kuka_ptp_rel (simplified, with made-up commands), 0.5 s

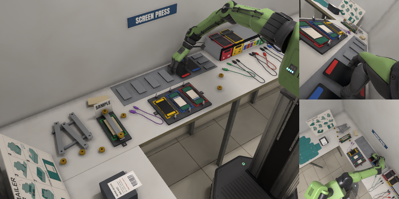R joints -53 69 50 42 66, 150 -656 19, 1 0 -100, 100 5 1, 67, tips 15 6 124, 24 89 126, 6 87 125, -10 40 66. Torso joints 772. Base. Camera 1011 445 1128, -36 -61 -70, -86 52 -1

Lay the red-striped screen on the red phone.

PTP_REL {A1 0.32, A2 -0.38, A3 0.33, A4 -0.93, A5 -0.77}
GRIP(61.4)
SET_thumb({thumb_x 0.1, thumb_y 1.1, thumb_z 0.0})
SET_index({index_x -1.0, index_y 0.6, index_z 0.0})
SET_ring({ring_x 0.0, ring_y 0.0, ring_z -3.9})
